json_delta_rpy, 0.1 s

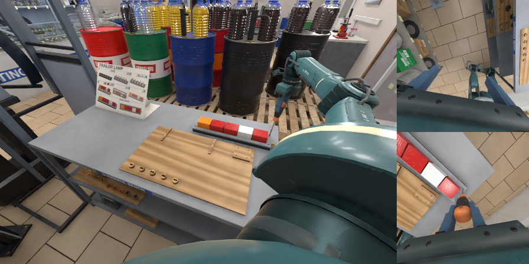R 326 -744 205, -1 0 -100, -9 -100 0, 31. L 400 361 462, 0 -1 -100, 0 -100 1, 110. Base. Head -40 40. Camera 94 -54 583, 58 -49 -65, -64 -77 0

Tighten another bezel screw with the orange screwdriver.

{"right": {"position": {"x": -0.4, "y": -0.2, "z": 0.0}, "rotation": {"roll": 0.1, "pitch": -0.2, "yaw": -11.0}, "grip": 0.19}}
